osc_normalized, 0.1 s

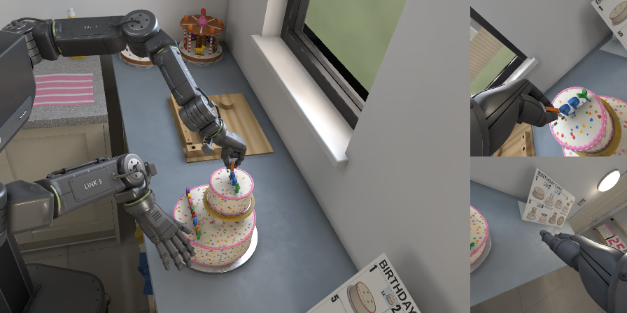R 545 -180 1130, 0 0 -100, 90 -43 0, 26, tips 58 74 72, 27 109 92, 5 116 97, -17 109 93, -38 93 80. L 663 92 1152, 3 2 -100, -91 -41 -3, 0, tips 13 -31 105, 13 -48 105, 6 -37 56, -9 -34 50, -18 -35 45. Base. Camera 678 -719 1909, -1 75 -67, 98 12 12

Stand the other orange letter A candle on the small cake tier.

[0.000, 0.000, 0.000, 0.000, 0.000, 0.000, 0.35, 0.000, 0.000, 0.000, 0.000, 0.000, 0.000, 0.000, 0.000, 0.000, 0.000, 0.000, 0.000, 0.000, 0.000, 0.000, 0.002, 0.002, -0.018, 0.000, 0.000, 0.000, 1.00, 0.000, 0.000, 0.000, 0.000, 0.000, 0.000, 0.000, 0.000, 0.000, 0.000, 0.000, 0.000, 0.000, 0.000, 0.000, 0.000, 0.000, 0.000]
